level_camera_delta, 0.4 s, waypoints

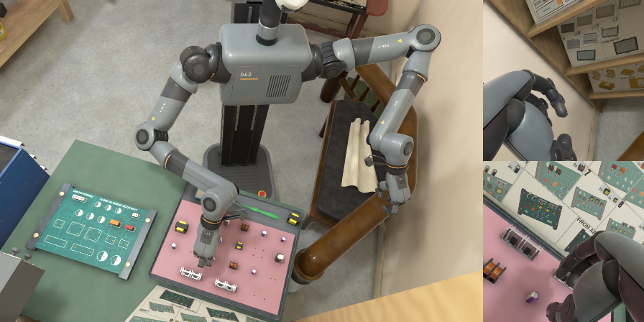R -14 1074 258, -1 100 0, -28 0 -96, 32, tips 17 22 124, 26 71 124, 6 71 125, -13 40 66. L 563 981 415, 0 100 -1, -36 1 93, 11, tips 17 -28 107, 26 -65 109, 6 -44 75, -13 -40 66. Base. Camera 1164, 7 87 49, 100 -8 0

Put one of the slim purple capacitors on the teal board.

R507522498500500500499t500502500i500500500m500499500r500500499 L500500500500500500501t500500500i500500500m500500500r500500500 B500500500
